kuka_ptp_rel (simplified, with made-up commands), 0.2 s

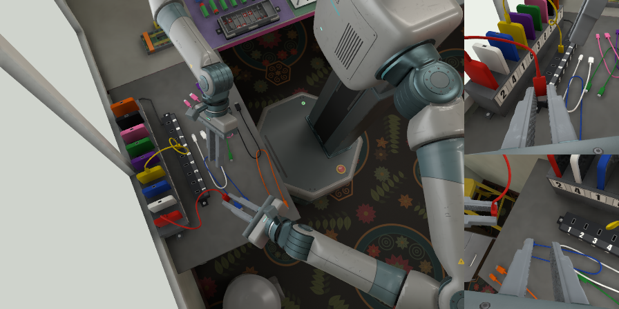R joints 79 22 -93 119 56 -62 89, 528 100 210, 26 50 -83, 31 -85 -42, 25. L joints 87 72 -117 122 99 -12 -31, 542 227 195, 40 -72 -57, -87 -49 0, 16. Torso joints 802. Base. Camera 609 388 1226, -12 -27 -96, -91 42 0

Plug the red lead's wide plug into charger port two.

R: PTP_REL {A1 -1.64, A2 3.09, A3 0.10, A4 1.80, A5 0.19, A6 3.74, A7 -2.68}
L: PTP_REL {A1 -6.87, A2 -1.18, A3 6.09, A4 1.34, A5 -20.20, A6 -1.08, A7 18.98}
L: GRIP(0.0)
